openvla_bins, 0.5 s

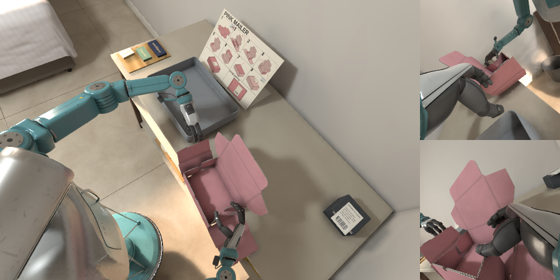R 58 266 865, -45 -73 51, 88 -46 12, 56, tips 17 12 124, 21 81 125, 5 85 125. L -72 -28 951, 7 66 75, -50 -63 60, 58, tips 15 -11 124, 21 -82 125, 4 -86 126. Base. Camera 1767, 9 -45 -89

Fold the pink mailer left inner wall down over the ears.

128 128 128 128 128 128 130 128 129 128 128 126 128 128 125 128 148 166 116 128 128 128 151 128 128 128 128 128 128 128 131 127 128 128 128
